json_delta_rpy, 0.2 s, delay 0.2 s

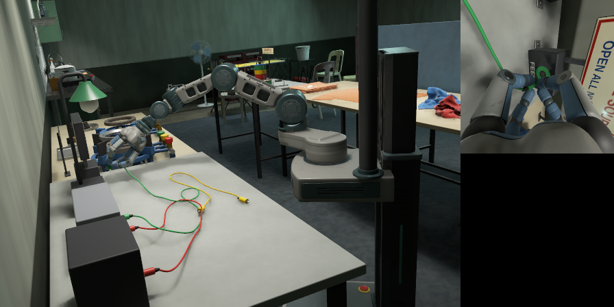R 839 58 73, 64 46 -62, 77 -33 55, 14, tips 0 -20 156, 13 0 153, 0 13 153, -20 0 156. Base. Camera 61 1387 502, 23 -93 -29, -97 -21 -10

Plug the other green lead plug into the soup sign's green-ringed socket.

{"arm": {"position": {"x": 5.2, "y": 4.2, "z": -0.7}, "grip": 0.00, "middle": {"middle_x": 0.0, "middle_y": -0.4, "middle_z": 1.0}}}
